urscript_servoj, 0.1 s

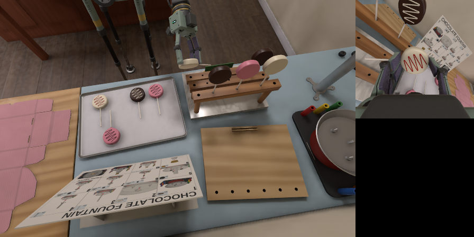R joints -100 83 64 113 -81 -55 -53, 736 325 221, 89 -1 -46, 29 -76 57, 66. Torso joints 585. Base. Camera 1156 245 694, -40 2 -92, 14 99 -4
servoj([-1.7409, 1.4416, 1.1232, 1.9672, -1.4066, -0.9597, -0.9225])
rq_move(116)
set_torso([0.585])
set_base([0.000, 0.000, 0.0000])

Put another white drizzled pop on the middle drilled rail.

servoj([-1.7423, 1.3379, 1.0729, 1.8689, -1.4232, -0.8740, -1.0329])
rq_move(122)
set_torso([0.584])
set_base([0.000, 0.000, 0.0001])
